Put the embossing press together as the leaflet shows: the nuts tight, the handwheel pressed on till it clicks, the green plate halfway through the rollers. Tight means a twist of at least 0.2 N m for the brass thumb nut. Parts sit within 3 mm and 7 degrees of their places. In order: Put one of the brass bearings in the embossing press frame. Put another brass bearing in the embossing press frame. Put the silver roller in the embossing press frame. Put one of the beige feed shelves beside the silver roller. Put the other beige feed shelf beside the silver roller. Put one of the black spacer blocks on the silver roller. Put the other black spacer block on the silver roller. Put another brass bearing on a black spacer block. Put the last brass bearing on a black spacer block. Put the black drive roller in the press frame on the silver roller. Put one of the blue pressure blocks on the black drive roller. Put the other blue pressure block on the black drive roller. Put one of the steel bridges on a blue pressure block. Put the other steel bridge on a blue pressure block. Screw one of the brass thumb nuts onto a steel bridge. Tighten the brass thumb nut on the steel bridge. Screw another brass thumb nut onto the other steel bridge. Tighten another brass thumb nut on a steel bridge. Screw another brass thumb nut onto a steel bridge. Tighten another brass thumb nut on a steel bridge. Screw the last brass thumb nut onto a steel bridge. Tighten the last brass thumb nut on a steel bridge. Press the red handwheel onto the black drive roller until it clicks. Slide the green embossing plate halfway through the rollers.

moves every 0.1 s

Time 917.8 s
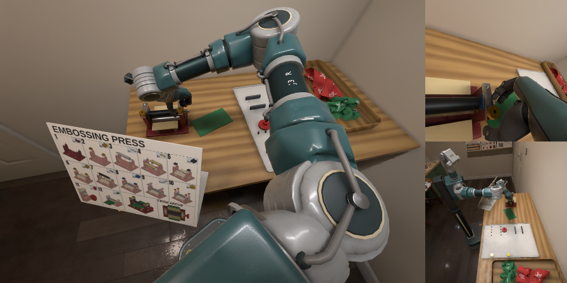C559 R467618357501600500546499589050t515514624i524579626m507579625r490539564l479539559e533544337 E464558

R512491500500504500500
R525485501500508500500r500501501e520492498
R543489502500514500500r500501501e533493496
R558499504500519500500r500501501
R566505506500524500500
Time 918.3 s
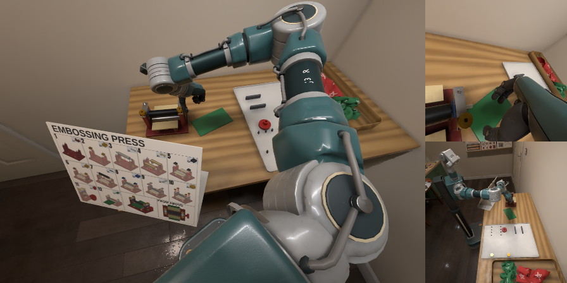C559 R483614359501600500562500578050t515514624i524579626m507579625r490540565l479539560e547542335 E464558

R566505506500527500500
R565505505500529499500e541507488
R565505504500530499500e541504485
R566505504500531499500
R567505502500533500500
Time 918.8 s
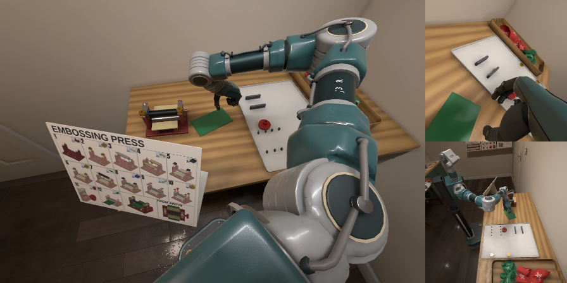C559 R518617361501600500593500537050t515514624i524579626m507579625r490540566l479539560e569546328 E464558

R567505500500534500500
R566506497500534499500
R565505494500534499500
R566505492500535499500
R566505490500535500500
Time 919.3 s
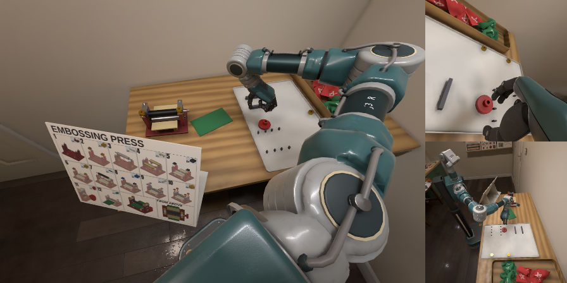C559 R552620360501600500597499476050t515514624i524579626m507579625r490540566l479539560e587551315 E464558

R565505488500535500500
R565505485500534500500
R564505483500533499500
R564505481500532499500
R563505479500530500500
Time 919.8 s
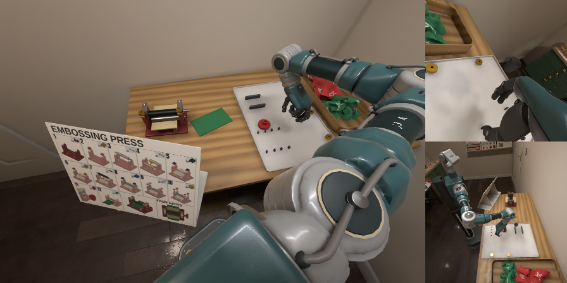C559 R586623352501600499566499425050t515514624i524579626m507579625r490540566l479539560e600554300 E464558

R563506478500529500500
R563506478500527500500
R561506478500525500500
R558507479500522499500e506495487
R547511483500517499500
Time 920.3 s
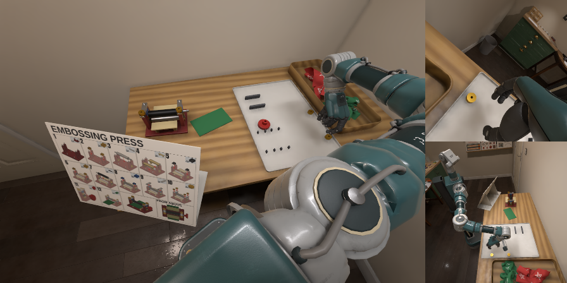C559 R618627341500600499524499403050t515514624i524579626m507579625r490540566l479539560e607555288 E464558

R534514488500511499500
R517510493500505500500
R505503497
hold
R498499499500500499500
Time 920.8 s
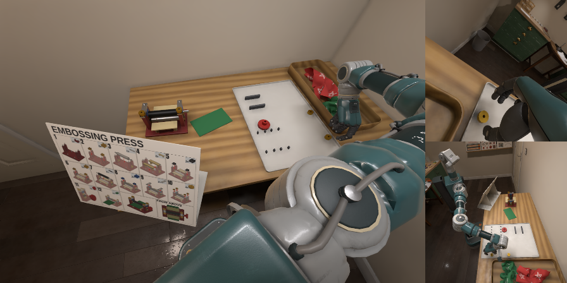C559 R627631337500600499514499401050t515514624i524579626m507579625r490540566l479539560e607554288 E464558

hold
hold
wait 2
R498499500
hold
hold
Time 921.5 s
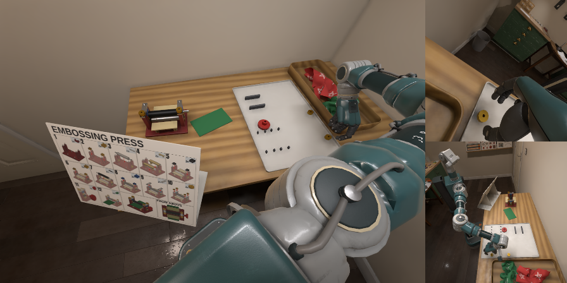C559 R627631338501600499514499401050t515514624i524579626m507579625r490540566l479539560e607554288 E464558

hold
R498510498t500505500i500495500m500496500
R498519498
R498522499i500494500m500496501
R499520499t500504500i500494499m500496500
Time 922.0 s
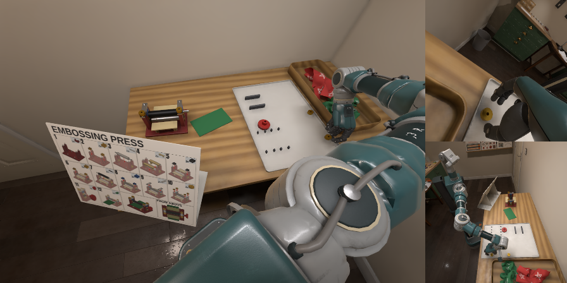C559 R627637337501600499514499401041t515519624i524574626m507576625r490540566l479539560e605555291 E464558

R499515499t500504500i500494500m500495500
R499510499i500495500m500495500
R499504499t500503500i500496500m500495500
R499501498t500503500i500495500m500495500
Rt500504500i500495500m500495500
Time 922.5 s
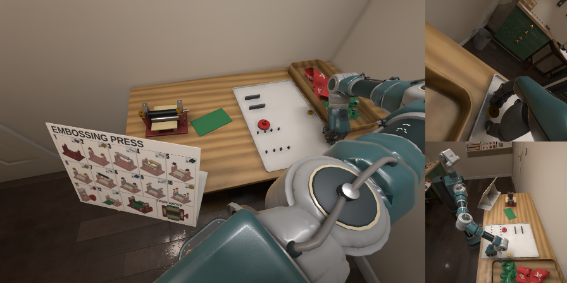C559 R627642337501600499514499401029t515523624i524566625m507568625r490540566l479539560e604555293 E464558

Rt500504500i500495500m500495500
Rt500504500i500495500m500495500
Rt500504500i500495500m500495500
Rt500499500i499500500m500495500
Rm500495500
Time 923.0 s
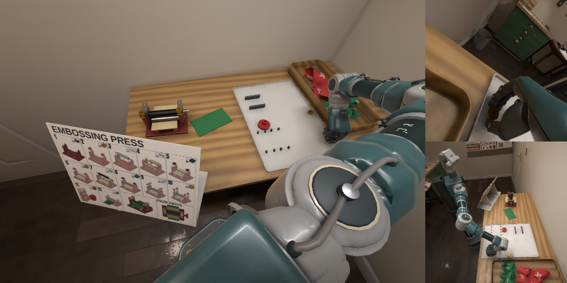C559 R627642337501600499514499401020t515526625i524562626m507561626r490540566l479539560e604555293 E464558

R499497499500500501500t501505499i499496499m500499499
R496482500500497501500t501513497i499493498m500498498r500500498l500500498
R489467500500493500500t501513497r500500497
R469467502501482499500t501513497i499492498m499496498l501500497
R448477505501472499500t502513497i499491497m499495498r500500497
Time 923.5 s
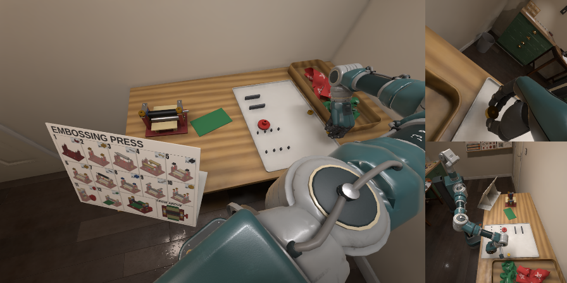C559 R621633338500600499526499403017t514528624i524561626m506560625r490540563l479539557e607554287 E464558

R435486508500464500500t502515496i498490497m499494498r500500497l501501498
R433489509499461500500t502516496i498489497l500500498
R435491509500459500500t503517495i498489496m500494498r500500497l500500498
R438491508500459500500l500500498
R441491506500459500500r500501497l500501498
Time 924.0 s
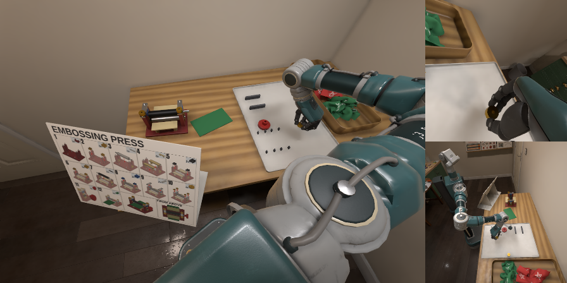C559 R589627343501600499582499442016t514528624i524561626m506559625r491540559l479540554e605552291 E464558

R443491506500459500500
R446492506500458500500
R447492506500458500500r499501499l500501498
R449493506500459500500t502512497i498491497m500497498r499501499
R449493506500459500500
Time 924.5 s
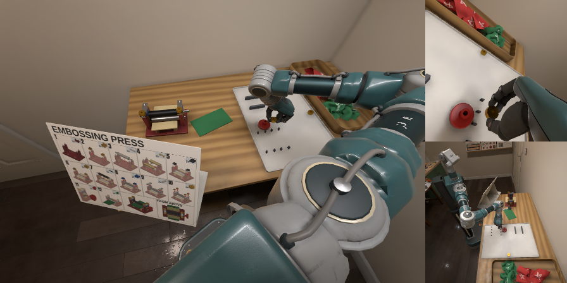C559 R561623347501600499599499514016t514528624i524561626m506559625r490542557l478541551e600553300 E464558

R450492506500459501500m500497499r500501499
R451492505500459501500t502513497
R452492505501459500500t503515496i498490497m500496499r500501499
R451493505501458500500t503517495i498489496m500495497
R452493506501458500500i498488496m500494497
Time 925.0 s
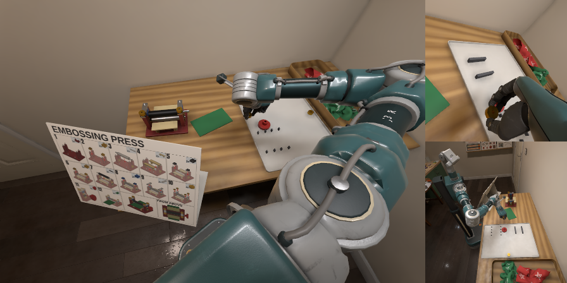C559 R535620351502600500563499577017t515528624i524561626m506559625r490543556l478541551e595554307 E464558

R452492506500458501500
R452492505500459501500t503517495i497488496m500495498
R452492505500459500500
R452493506501459500500e493498509
R451493506500458501500
